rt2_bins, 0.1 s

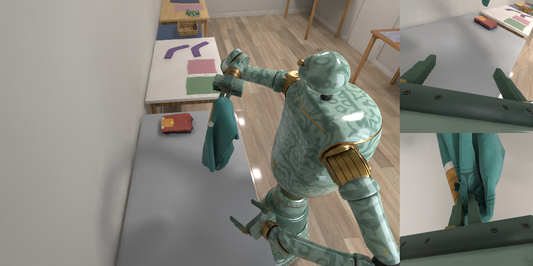R 411 4 610, 40 81 -42, -91 40 -9, 7. L 330 209 228, 52 -78 -36, -83 -56 1, 110. Base. Camera 502 662 1135, -1 -71 -70, -100 5 -4

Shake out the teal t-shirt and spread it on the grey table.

0 127 125 123 116 131 132 238 127 128 130 125 126 127 0 128 128 128
